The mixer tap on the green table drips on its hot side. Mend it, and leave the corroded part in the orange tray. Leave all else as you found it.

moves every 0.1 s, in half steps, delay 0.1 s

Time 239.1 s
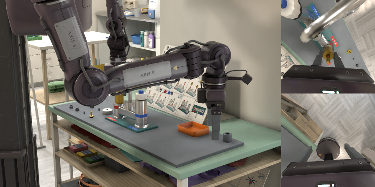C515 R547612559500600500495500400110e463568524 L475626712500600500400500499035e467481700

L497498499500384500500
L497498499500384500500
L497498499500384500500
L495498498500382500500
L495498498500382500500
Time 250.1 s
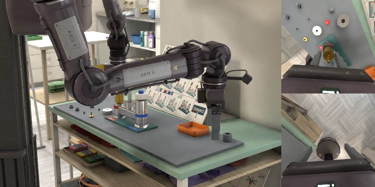C515 R547612559500600500495500400110e463568524 L474626712500600500599500485046e456483702

L497498499500612500500
L497498499500612500500
L499498498500604500478
L497498499500564500500
hold
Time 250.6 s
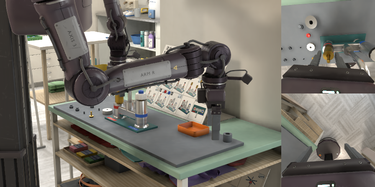C515 R547612559500600500495500400110e463568524 L475626712500600500541500409046e458482702

hold
L497498499502500499500
hold
hold
hold
L497498499500450500500
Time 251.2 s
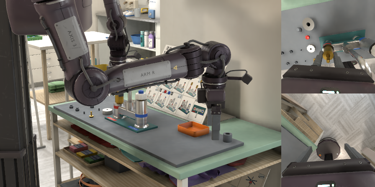C515 R547612559500600500495500400110e463568524 L475626712500600500538500407034e459482702

L498498501500402500500
L498498501502386499500
L496498502502386499500
L496498502500384500500
L496496502502384499500
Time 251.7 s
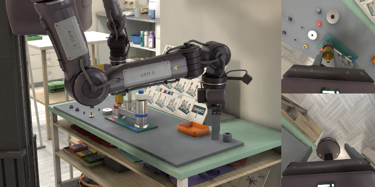C515 R547612558500600500495500400110e463568524 L475626712500600499596500473034e456483702

L496496502502384499500
L496494502500384500500
L496492502500384500500
L496492500503394501500
L496496500503434501500
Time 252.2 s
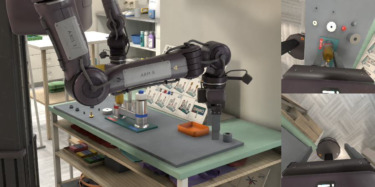C515 R547612559500600500495500400110e463568524 L475625712500600499568500574034e454483703

hold
L496498500500496500500
hold
hold
L496484500
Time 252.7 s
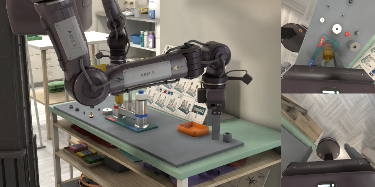C515 R547612559500600500495500400110e463568524 L475625712500600500552500586034e453482703

L496470500
L496452500
L498438496500502500500
L498426496500506500500
L501426497500512500500
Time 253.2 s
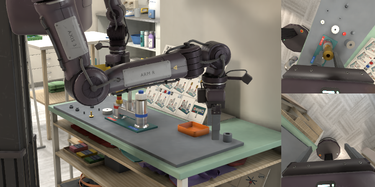C515 R547612559500600500495500400110e463568524 L474613712500600500553500585034e453473700

L515446509500514500500
L531474521498514501500e512494497
L546514534498514501500
L555546541500514500500
L553564540502514499500
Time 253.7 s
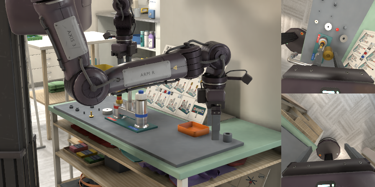C515 R547612558500600500495500400110e463568524 L483607718499600499563501577034e454467698

L548572535502516499500
L539578529502516499500
L532580523502514499500
L522578516502514499500
L514572511502514499500
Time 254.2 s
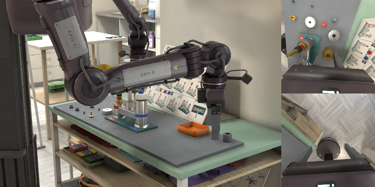C515 R547612559500600500495500400110e463568524 L495629727500600499574501568034e455495704

L507560506502514499500
L503548501502514499500
L501532497
L498520496500502500512
L497508499
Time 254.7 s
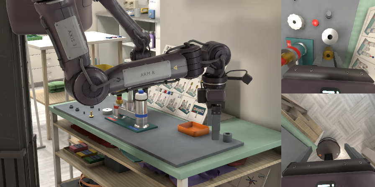C515 R547612559500600500495500400110e463568524 L497643729500600500580500560034e455516701

hold
hold
hold
hold
hold
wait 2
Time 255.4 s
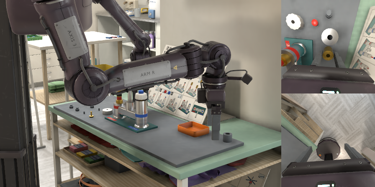C515 R547612559500600500495500400110e463568524 L497644729500600500580500560046e455518701

hold
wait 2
L497488497500510500500
L497478497500524500500
L497472499500548500500
L497470497500572500500
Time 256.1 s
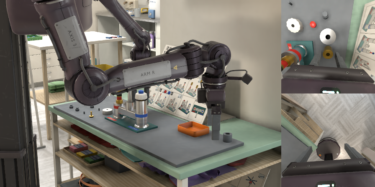C515 R547612559500600500495500400110e463568524 L497641729500600500588500548046e455515701

L498458495500590500500
L493446494500602500476
L487440490499606498500
L482438484500608500500
L476440480500608500500
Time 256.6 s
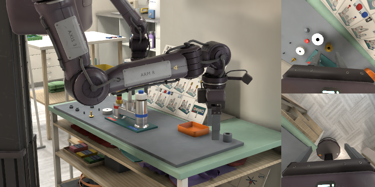C515 R547612559500600500495500400110e463568524 L495629727500600500592500460046e455500704

L471444478500608500500
L465448476500608500500
L464452472498608501500
L460458469498608501500
L455464467500608500500
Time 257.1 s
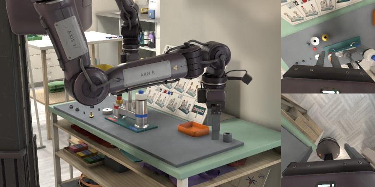C515 R547612559500600500495500400110e463568524 L487614721500600500512500401022e456479702

L454474466500608500500
L456484465500608500500
L463496470498608501500
L471508480498608501500
L484514488500610500500
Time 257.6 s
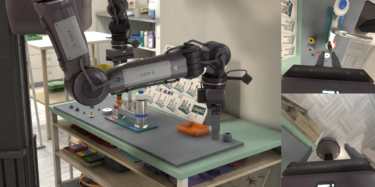C515 R547612558500600500495500400110e463568524 L476610713500600500421500439022e462467697

L493512494500602500500
L497506497500562500500
L497500499500520500500
hold
L497498497500500500500
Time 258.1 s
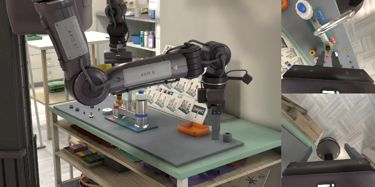C515 R547612559500600500495500400110e463568524 L475613712500600500400500494022e467469696

hold
L497502499
L499514498
L499528498
L497538497
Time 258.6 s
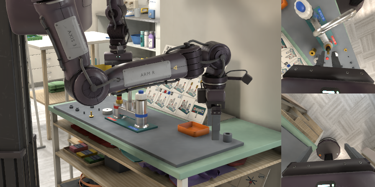C515 R547612559500600500495500400110e463568524 L475615712500600500400500494022e466470697

L497538499
L497528497
L498516496
hold
hold
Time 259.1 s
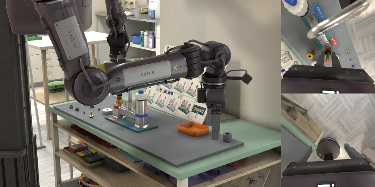C515 R547612559500600500495500400110e463568524 L475623712500600500400500494022e464479700

L497498499500500500478
hold
L497498499
hold
hold
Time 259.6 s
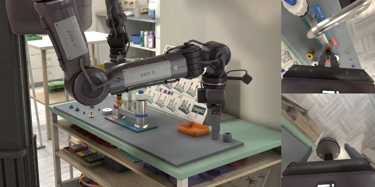C515 R547612559500600500495500400110e463568524 L475623712500600500400500494012e464479700

hold
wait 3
L497498497500450500500
L497496497500402500500
L497496499500386500500
L497496499502384499500
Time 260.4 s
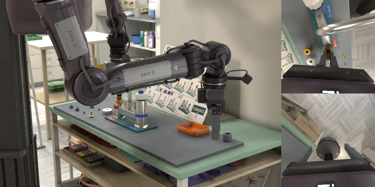C515 R547612559500600500495500400110e463568524 L475623712500600500409500459011e462479701

L497496499502384499500
L497496499500384500500
L497496499500382500500
L497496499500384500500
L497496499500384500500
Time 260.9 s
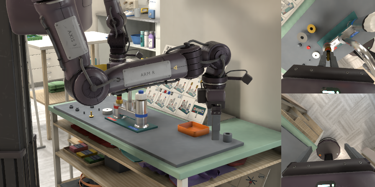C515 R547612559500600500495500400110e463568524 L475623712500600500497500400011e458480702

L497496499500384500500
L497496499500384500500
L497496499500384500500
L497496499500384500500
L497496499500384500500
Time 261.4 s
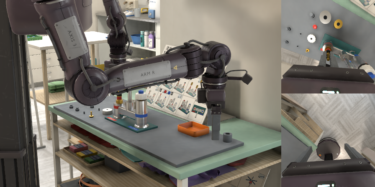C515 R547612559500600500495500400110e463568524 L475623712500600500588500453011e454480702

L496496500500384500500
L496496500500384500500
L496496500500384500500
L497496499500384500500
L497496499500384500500
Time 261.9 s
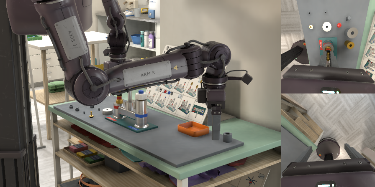C515 R547612559500600500495500400110e463568524 L475623712500600500582500558011e452481702

L496496500500384500500
L496496500500384500500
L496496500500384500500
L496496500500384500500
L496496500500384500500
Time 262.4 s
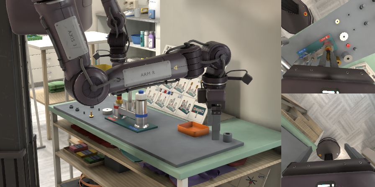C515 R547612559500600500495500400110e463568524 L475623712500600500485500599011e450482703

L496496500500384500500
L496496500500392500511
L496496500500432500500
L496498500500476500500
hold
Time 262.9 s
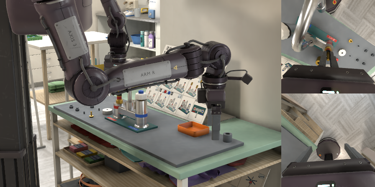C515 R547612559500600500495500400110e463568524 L475623712500600500411500545011e448482703

hold
L498498496
L500498496500510500500
L500498496500550500500
L498498496500594500500
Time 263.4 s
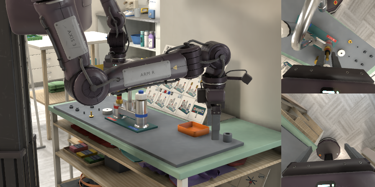C515 R547612559500600500495500400110e463568524 L474623712500600500411500546022e448482703

L498498496500614500500
L497498499500618500500
L497498499500618500500
L499498498500618500500
L498498496500616500500
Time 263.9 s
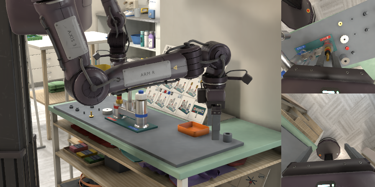C515 R547612559500600500495500400110e463568524 L474623712500600500493500600022e450482703

L497498499500616500500
L497498499500618500500
L497498499502618499500
L499498498502618499500
L499496498500618500500
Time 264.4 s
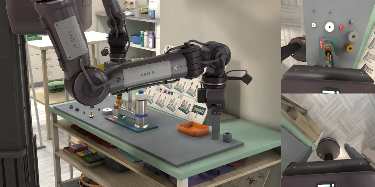C515 R547612559500600500495500400110e463568524 L475623712500600500587500550022e453481702

L497496499500618500500
L497498499500616500500
L498500496500616500500
L499498498500618500500
L499498498500618500500
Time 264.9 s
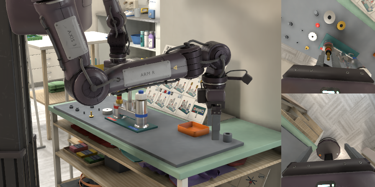C515 R547612559500600500495500400110e463568524 L475623712500600500583500444022e455480702

L497498499500618500500e506502499
L497498499500618500500
L498498496499618498500
L497498497500616500500
L499498498500618500500
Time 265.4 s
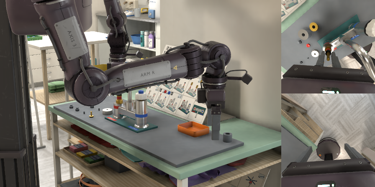C515 R547612559500600500495500400110e463568524 L475623712500600500485500401022e458479701

L499498498500618500500
L497498499500616500500
L497498497500616500500
L497498499500610500478
L499498498500568500500
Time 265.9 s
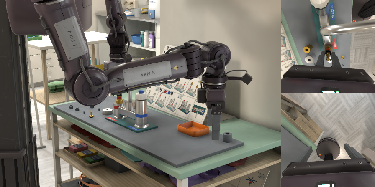C515 R547612559500600500495500400110e463568524 L475623712500600500405500470022e463479700

L497498499500524500500
hold
hold
hold
hold
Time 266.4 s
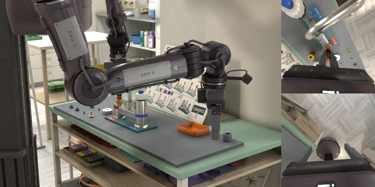C515 R547612559500600500495500400110e463568524 L475623712500600500400500501011e464478700

hold
L497498497500450500500
L497496497500400500500
L497496497500384500500
L497496497500384500500
L497496497500382500500
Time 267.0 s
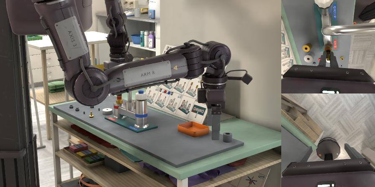C515 R547612559500600500495500400110e463568524 L475623712500600500417500444011e461479701

L497496499500382500500
L497496499500384500500
L497496499500382500500
L497496499500382500500
L497496499502384499500
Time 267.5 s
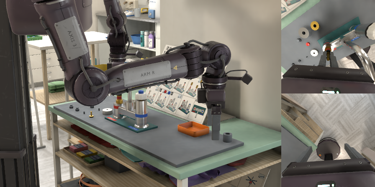C515 R547612559500600500495500400110e463568524 L475623712500600500514500401011e457479702

L497496499502384499500
L497496499500382500500
L497496499500382500500
L497496499500382500500
L497496499500382500500
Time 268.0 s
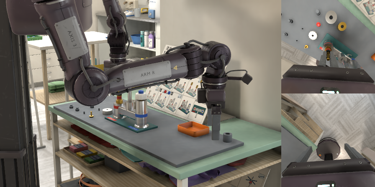C515 R547612559500600500495500400110e463568524 L475623712500600500595500469011e454480702

L496496500500384500500
L496496500500384500500
L496496500500382500500
L496496500500382500500
L496496500500384500500
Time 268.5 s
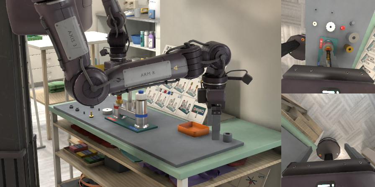C515 R547612559500600500495500400110e463568524 L475623712500600500569500572011e451481702

L496496500500382500500
L496496500500382500500
L495496498500382500500
L495496498500382500500
L495496498500384500500
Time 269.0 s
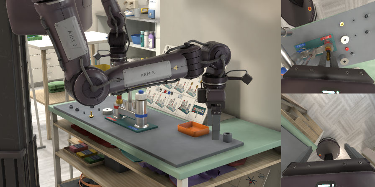C515 R547612559500600500495500400110e463568524 L475622712500600500465500594011e449482703

L495496498500392500511
L495496498500432500500
L495496498500476500500
hold
hold
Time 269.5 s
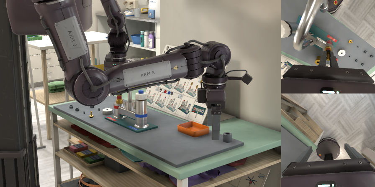C515 R547612559500600500495500400110e463568524 L475622712500600500410500544011e447482703

hold
L501500497500510500500
L501500497500550500500
L499498498500594500500
L497498499500614500500
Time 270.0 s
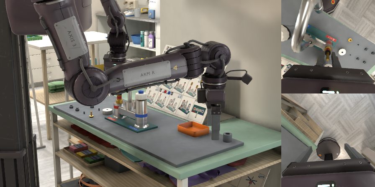C515 R547612559500600500495500400110e463568524 L475622712500600500419500558022e448482703

L497498497500616500500
L497498497500618500500
L499498498500618500500
L499498498500618500500
L497498499500618500500
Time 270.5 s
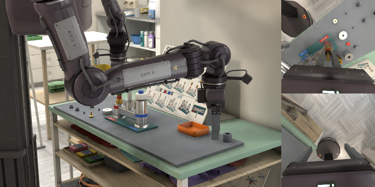C515 R547612559500600500495500400110e463568524 L475622712500600500516500599022e450481702

L497498499500616500500
L499498498502616499500
L499498498502618499500
L497498497500618500500
L497498499500616500500
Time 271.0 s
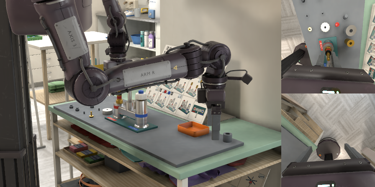C515 R547612559500600500495500400110e463568524 L475622712500600500596500529022e453480702

L499498498500616500500
L499498498500618500500
L499498498500618500500
L497498499500618500500
L497498497500618500500e506500499
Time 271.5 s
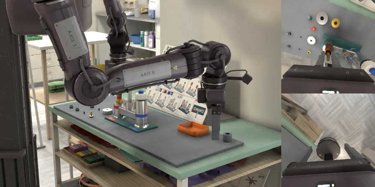C515 R547612559500600500495500400110e463568524 L475622712500600500568500426022e456479702

L497498497500618500500
L499496498499616498500
L499496498500616500500
L499498498500618500500
L497500497500618500500
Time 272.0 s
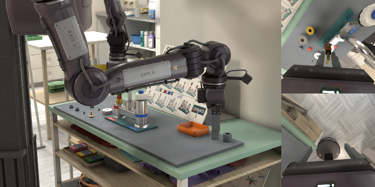C515 R547612559500600500495500400110e463568524 L475622712500600500463500407022e459478701

L497498499500618500500
L499498498500618500500
L497498499500610500478
L497498497500568500500
hold
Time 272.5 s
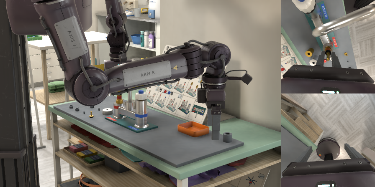C515 R547612559500600500495500400110e463568524 L475622712500600500400500491022e464478700

hold
hold
L497498499500500500500
hold
hold
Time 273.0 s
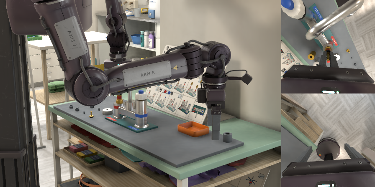C515 R547612559500600500495500400110e463568524 L475622712500600500400500501011e465478700

L497498499500450500500
L497498499500400500500
L497498499500384500500
L497498499500384500500
L497498499500384500500
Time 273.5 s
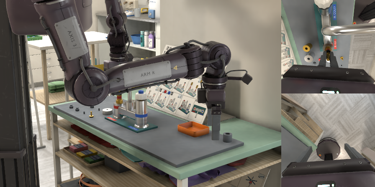C515 R547612559500600500495500400110e463568524 L475622712500600500417500445011e462478701

L497498499500382500500
L497498499500382500500
L497498499502382499500
L497498499502382499500
L497498499500384500500
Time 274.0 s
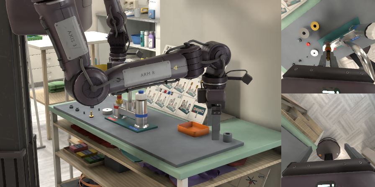C515 R547612559500600500495500400110e463568524 L475622712500600500514500401011e457479702

L497498499500382500500
L497498499502382499500
L497498499500384500500
L497498499500382500500
L497498499500382500500
